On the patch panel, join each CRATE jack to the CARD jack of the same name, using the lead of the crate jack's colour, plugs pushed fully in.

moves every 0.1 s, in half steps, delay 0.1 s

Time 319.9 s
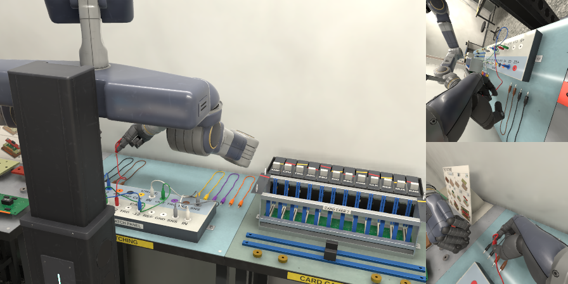C523 R420666618428566479485515598000t510538624i517556625m506545562r490543556l479542551e521637551 L397670618532591527432502573005t518468606i518438608m506457574r490460566l478461559e327617560

R462458416507488473500e491442531 L476518504480474517500
R456482408507486467500e474452531 L475522506480472517500
R458506412506486469500e463466528 L475524506480472514500
R465526425506488475500e462480521 L472528506480472514500
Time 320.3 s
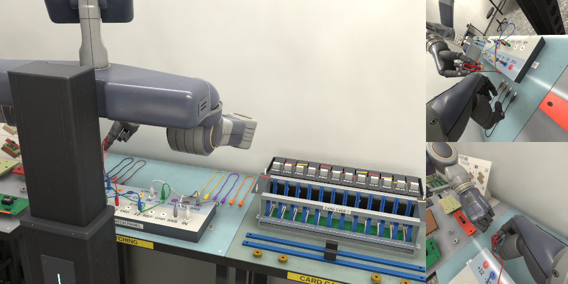C523 R413658601445580477480514597000t510538624i517556625m506545562r490543556l479542551e519626557 L391674619514598517418502557005t518468606i518438608m506457574r490460566l478461559e328614563

R479548453504492484500e475502508 L472530506480472511500
R494566480 L475530506482472510500
R501572493499498499500 L482524504486478508500
R503564497500500500500 L487514501491484506500
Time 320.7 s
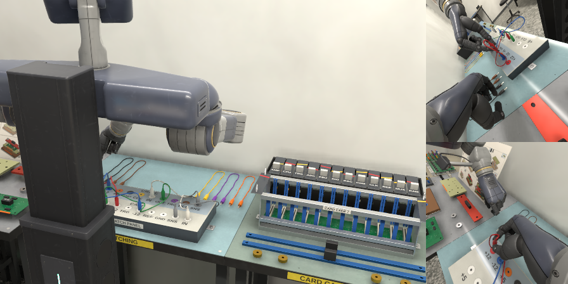C523 R408669591457587477476514596000t510538624i517556625m506545562r490543556l479542551e514626559 L384681620503600503408502538005t518468606i518438608m506457574r490460566l478461559e329614564

R500548497 L493506499
R500532497e496512496
R500514497
hold
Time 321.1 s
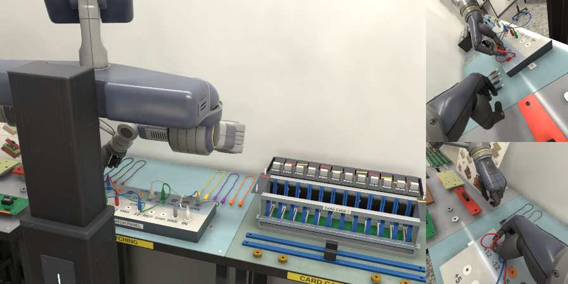C523 R408680591457587476476514596000t510538624i517556625m506545562r490543556l479542551e514632557 L382684620501600499405501531005t518468606i518438608m506457574r490460566l478461559e329615564

hold
hold
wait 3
R506498494500498497500
R509498492499498493500
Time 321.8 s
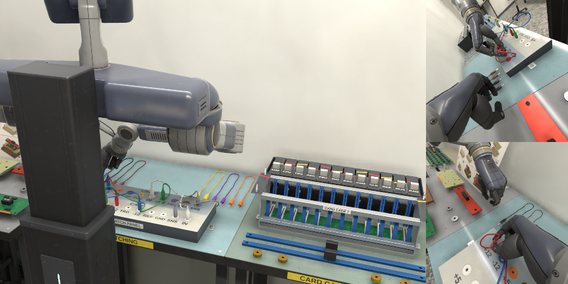C523 R408680591457587476476514596000t510538624i517556625m506545562r490543556l479542551e514632557 L382684620501600500405501531005t518468606i518438608m506457574r490460566l478461559e329615564

R509500492500500494500
R509500492500500497500
R509502492
R506504494
